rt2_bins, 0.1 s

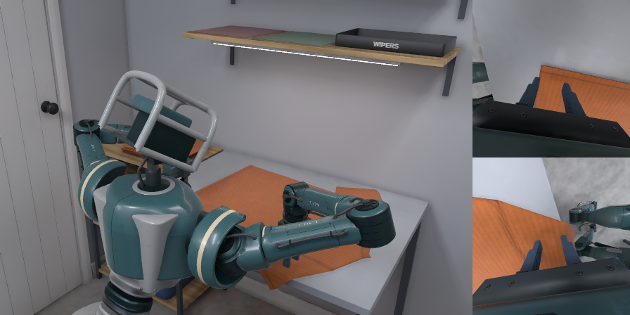R 334 -220 841, -1 1 -100, -100 0 1, 38. L 401 307 852, -1 0 -100, 100 -1 -1, 44. Base. Camera -613 -770 1601, 72 58 -38, 63 -77 2

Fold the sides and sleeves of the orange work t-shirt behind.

0 128 128 127 128 128 128 167 128 128 127 128 128 128 152 128 128 128
